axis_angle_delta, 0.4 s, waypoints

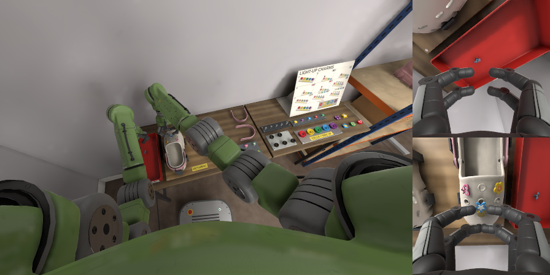R 527 160 111, -14 -3 -99, -18 98 0, 16, tips 18 -16 132, 18 16 132, -18 6 130, -18 -6 130. L 464 329 110, -1 14 -99, -91 41 6, 22, tips 19 19 131, 18 -19 131, -18 -19 130, -18 19 130. Base. Head -5 60. Camera 100 -4 774, 50 -4 -87, -9 -100 0

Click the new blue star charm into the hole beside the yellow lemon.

right position: -0.4 0.1 -0.8; gripper: 0.1; thumb: 0.0 1.1 -0.6; index: 0.0 -1.7 -0.9; middle: 0.0 -1.3 -0.8; ring: 0.0 1.3 -0.8
left position: 0.0 0.0 0.0; rotation: 0.08 -0.04 1.00 0.2; gripper: 2.2; thumb: 0.0 0.0 0.0; index: 0.0 -0.1 0.0; middle: 0.0 0.1 0.0; ring: 0.0 -0.1 0.0
base: 0.1 -0.1 0.0
head: 0.2 0.0
